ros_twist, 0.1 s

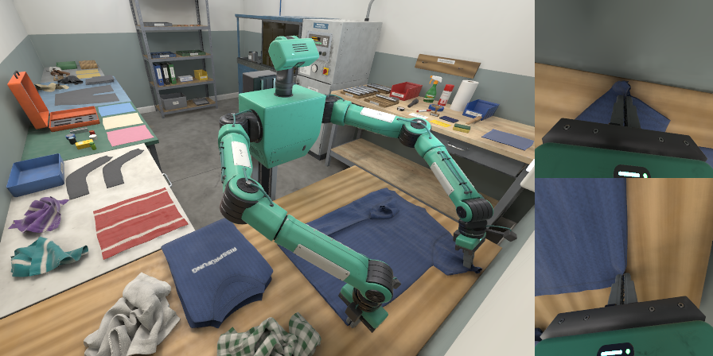R 743 -248 837, -3 -1 -100, 100 0 -3, 3. L 845 245 842, 34 0 -94, 0 -100 0, 3. Base. Camera 863 -646 1555, -66 48 -58, 57 82 3

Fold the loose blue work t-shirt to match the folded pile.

right_twist: {linear: {x: -0.056, y: 0.002, z: 0.066}, angular: {x: -0.01, y: -0.32, z: 0.00}}
right_gripper: {position: 0.001}
left_twist: {linear: {x: -0.096, y: -0.003, z: 0.108}, angular: {x: 0.02, y: -0.11, z: 0.00}}
left_gripper: {position: 0.003}
cmd_vel: {linear: {x: 0.000, y: 0.000}, angular: {z: 0.00}}
